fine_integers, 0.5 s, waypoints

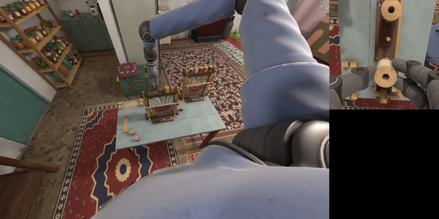R 746 -213 430, 0 0 -100, -98 21 0, 21, tips 0 -23 177, 15 21 178, -15 20 178. Base. Head -23 53. Camera 126 -36 996, 54 -23 -81, -40 -92 0
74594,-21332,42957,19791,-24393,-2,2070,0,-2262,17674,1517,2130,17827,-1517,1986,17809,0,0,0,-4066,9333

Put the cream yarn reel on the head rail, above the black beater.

74330,-21545,42193,19794,-24393,-8,598,0,-1511,17379,1517,1483,17631,-1517,1450,17647,-5,-2,1,-4050,9329
